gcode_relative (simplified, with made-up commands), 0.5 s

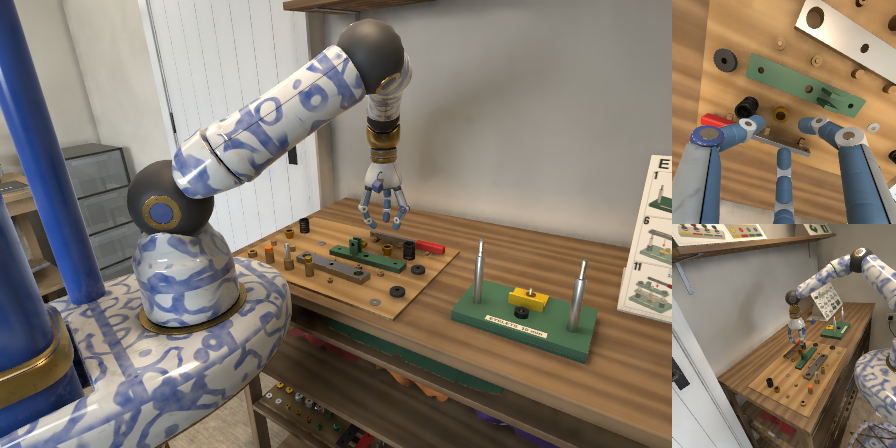R 556 61 100, 1 0 -100, -8 100 0, 42, tips 0 -33 147, 24 14 147, -23 14 147. Base. Camera -104 -559 464, 59 72 -38, 76 -65 -6

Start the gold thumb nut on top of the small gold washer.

G91 G1 X-6.8 Y65.6 Z-41.6 A-0.1 B0.0 C4.5 S17.7
M100 (thumb) 0.0 6.8 -2.1
M100 (index) -7.6 -4.5 -3.2
M100 (middle) 6.7 -4.4 -2.8
